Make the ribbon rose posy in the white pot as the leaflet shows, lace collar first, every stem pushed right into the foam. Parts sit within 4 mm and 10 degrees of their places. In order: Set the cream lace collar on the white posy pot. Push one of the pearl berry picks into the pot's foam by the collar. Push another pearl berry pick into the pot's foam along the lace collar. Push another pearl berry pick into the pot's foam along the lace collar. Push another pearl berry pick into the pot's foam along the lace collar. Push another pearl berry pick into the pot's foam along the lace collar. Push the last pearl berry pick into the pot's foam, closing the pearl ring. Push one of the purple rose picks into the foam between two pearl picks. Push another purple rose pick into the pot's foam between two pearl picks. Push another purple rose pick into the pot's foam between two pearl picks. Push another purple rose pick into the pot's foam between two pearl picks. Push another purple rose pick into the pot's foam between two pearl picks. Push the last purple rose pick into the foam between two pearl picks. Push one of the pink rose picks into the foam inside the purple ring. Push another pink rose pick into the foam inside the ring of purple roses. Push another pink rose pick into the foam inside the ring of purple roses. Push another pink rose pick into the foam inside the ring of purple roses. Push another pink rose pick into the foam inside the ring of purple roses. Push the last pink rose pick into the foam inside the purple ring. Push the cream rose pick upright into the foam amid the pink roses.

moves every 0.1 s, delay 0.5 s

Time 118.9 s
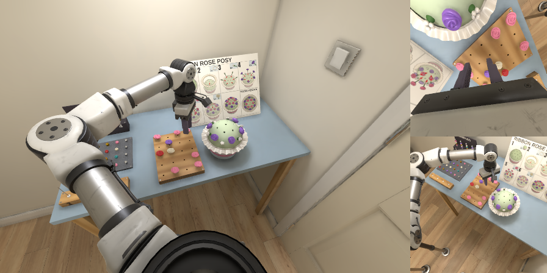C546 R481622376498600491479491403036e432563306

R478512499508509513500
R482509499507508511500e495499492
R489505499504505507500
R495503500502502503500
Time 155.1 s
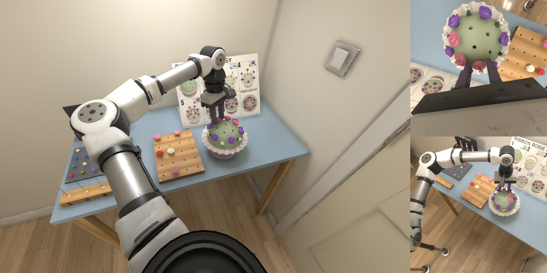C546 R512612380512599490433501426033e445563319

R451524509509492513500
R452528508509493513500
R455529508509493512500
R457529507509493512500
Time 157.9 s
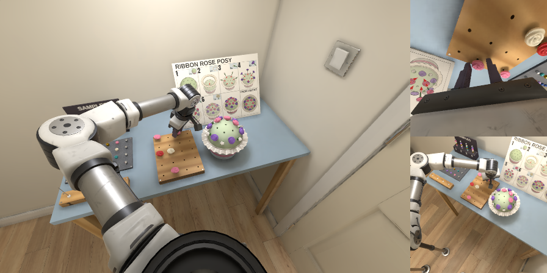C546 R468640389470594516453500412033e434565309

hold
hold
R500500500500500500497
hold
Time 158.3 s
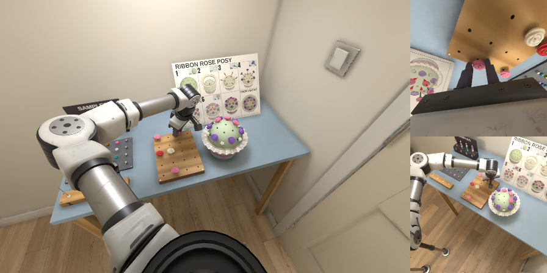C546 R468640389470594516453500412028e434565309

hold
R500500500500500500497
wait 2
R500491500500500500497
R501482500500499499500
R506473497500494496500
R512469493499489493497
R518466490499486490500
R521465488499484489500
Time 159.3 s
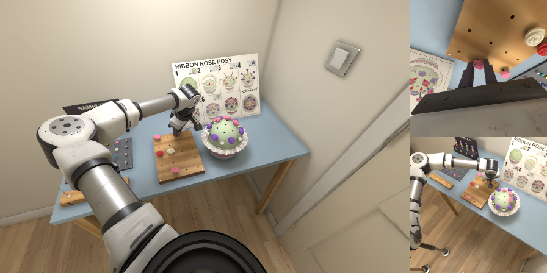C546 R468640389470594516453500412022e434565309

R523465486499483489497
R524467486499483488500
R526470485499484488500
R528473484498484488500
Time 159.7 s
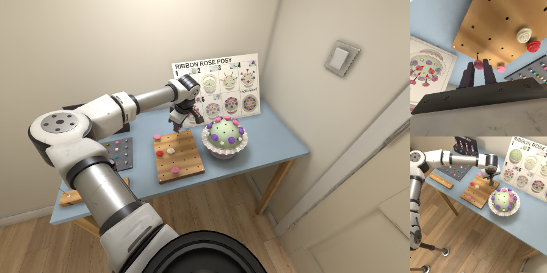C546 R470630388474596513460502408020e434561308

R532476482498484489497
R534480480498483488500
R536486479499483488500
R535490481499484488500
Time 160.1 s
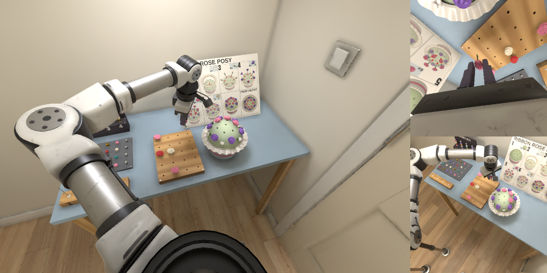C546 R478617383485598508479505402019e433556306

R531497485499486490500
R525501490499488492500
R515504495499493495500
R506503499499497497500
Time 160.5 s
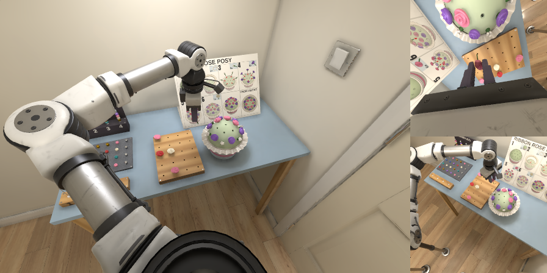C546 R492606375501600505506504400018e433554304

hold
R500500500
hold
hold
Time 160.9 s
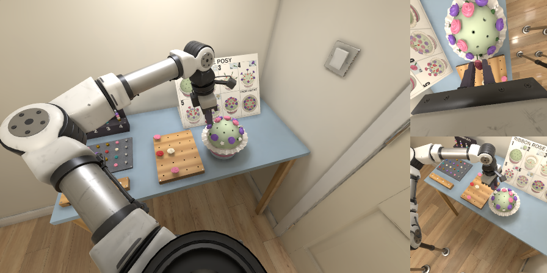C546 R504604369514599505527501404017e432555303

hold
R501502500498501500500
R503505500497502499500
R505508501
R505509502499500500500
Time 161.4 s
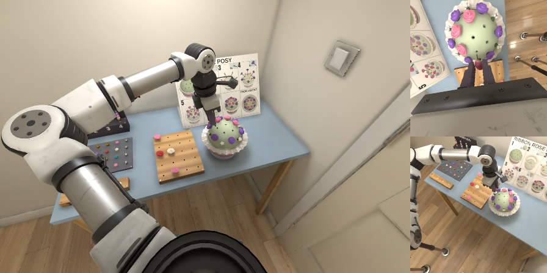C546 R506604369517598505529500404017e432556304

R506510502
R507511502
R507512502
R506511501
R504507501
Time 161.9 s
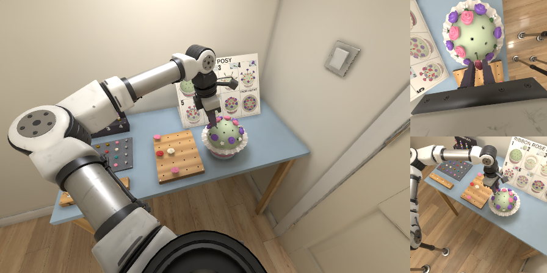C546 R507606369518598502528497404017e432557305

hold
hold
R500501500500500500516
hold
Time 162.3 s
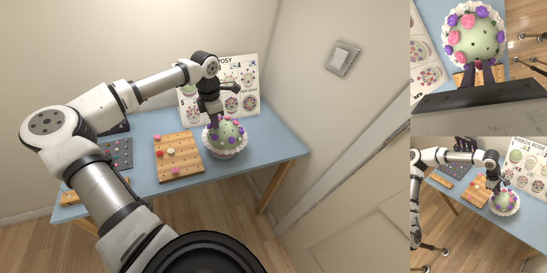C546 R509610370517599502528497404017e434558307

hold
hold
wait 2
R499498499
R495491498
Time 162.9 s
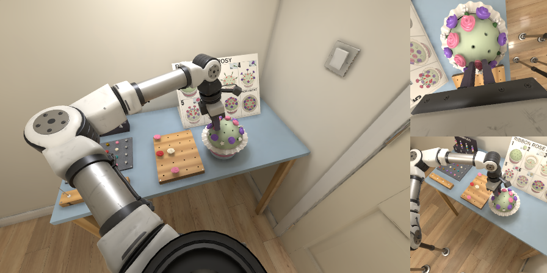C546 R510612370517599502528497404017e434559308

R490486496499498501503
R482489491497492504500
R477498485495487507500
R473507481494485509500e492492487
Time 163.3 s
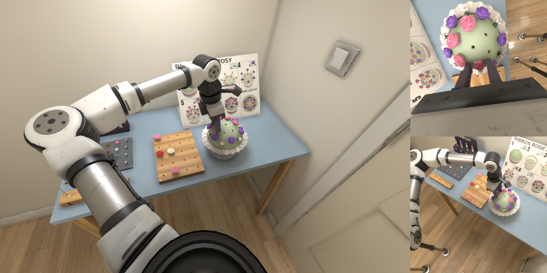C546 R510612370517599502528497404033e434559308

R472513479493485509500
R471517477493484509500
R471518476493484509500
R472519476494484509500
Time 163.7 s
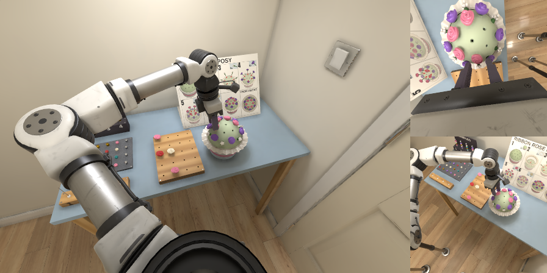C546 R507608368515599501532496405036e433556305

R473520477494484509500
R473521478493484509500
R474522478493484509500
R474523478493484509500
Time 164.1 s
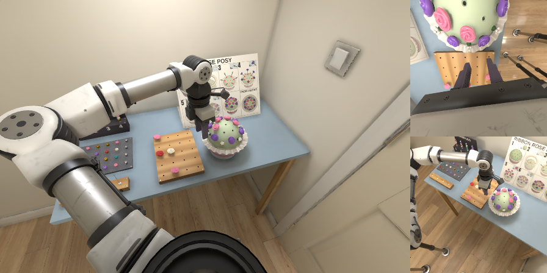C546 R497612361505600495550493414036e430554300

R475523479494485509500
R478521482494486509500
R482518485495488507500
R489511491497493504500
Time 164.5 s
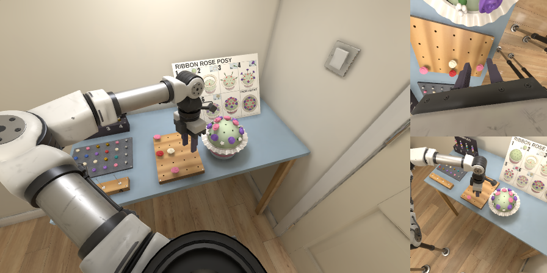C546 R484621350493599485571494430036e427552295

R495505496499497502500
hold
hold
hold
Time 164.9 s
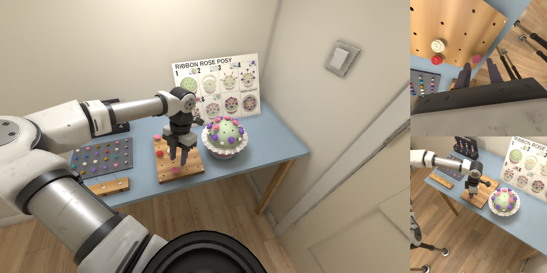C546 R475629343487596475584497445036e425552292

R500507500
R500514500499500499500
R500517499
R500513500
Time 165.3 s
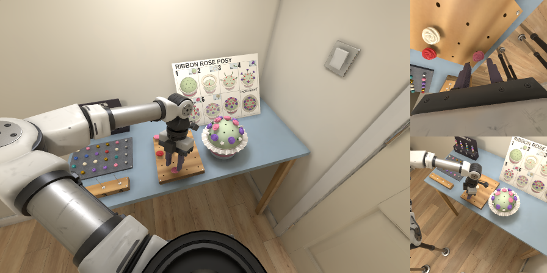C546 R471633339484594470589500453036e425552292

R500508500
hold
hold
R500499499500500500497
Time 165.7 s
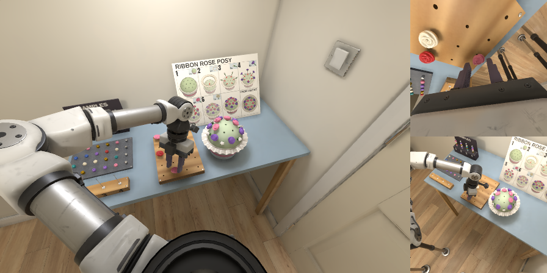C546 R471637339485594469588499453036e424554292

hold
R500500500
R500500500500500500497
hold
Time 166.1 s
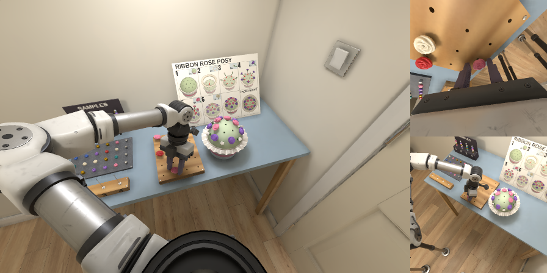C546 R471640339485594469588499453036e424556293

R500500500500500500497
hold
R500500500500500500497
R500500500
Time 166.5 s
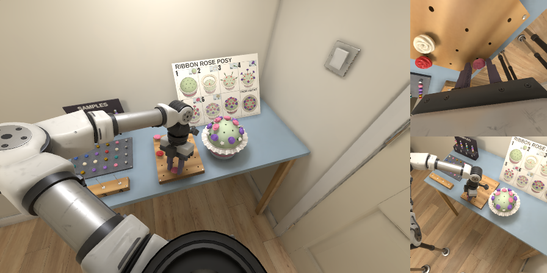C546 R471640339485594469588499453030e424556293

hold
R500500500500500500497
hold
hold
R500500500500500500497
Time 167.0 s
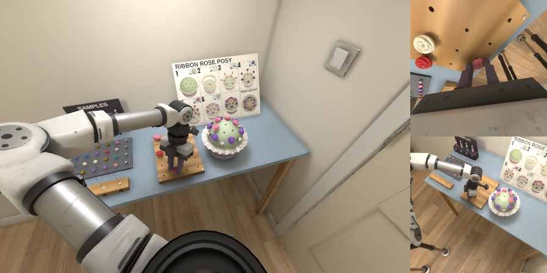C546 R471640339485594469588499453026e424556293

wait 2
R500492500500500500497
R502482501501500500500
R511472505504498499500
R521467509507496497497
R531462513510495496500e505487500
R536460515511494496500e503498504
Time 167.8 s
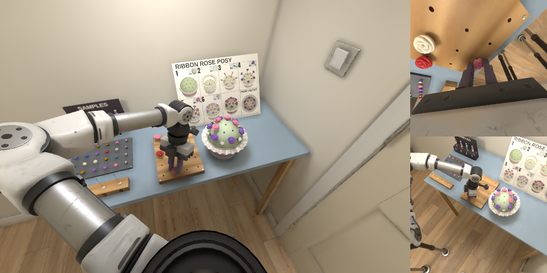C546 R471640339485594469588499453022e424556293

R540460516512494496497e505499508
R541462516512494495500
R544464517512494495500e511495514
R546467518512494495500e513502520
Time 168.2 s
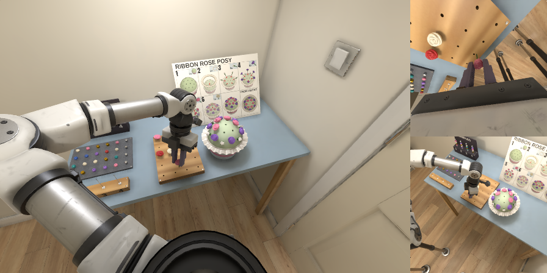C546 R477628342488596475590500456020e425551292

R547473519512493495497e516500522
R545480519513493495500e518493519
R536494517513494496500
R526506514511495496500
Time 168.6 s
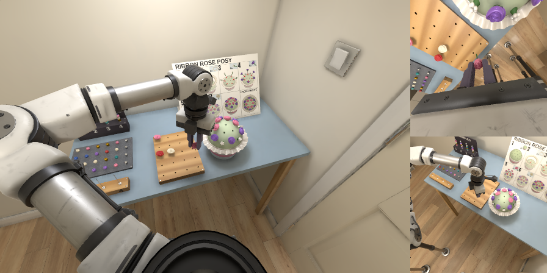C546 R493612348495599491593501464018e427548294

R513510509507497497500
R505506504
R500502501
hold
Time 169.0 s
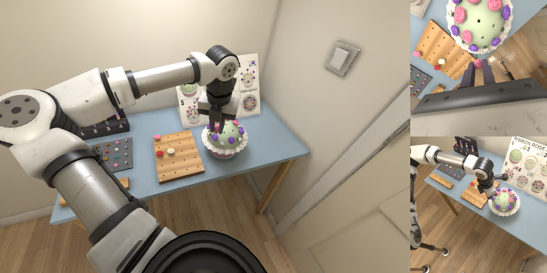C546 R511602356501600508596501474017e434547302

hold
hold
R500503500500501497500
R501505501499502495500
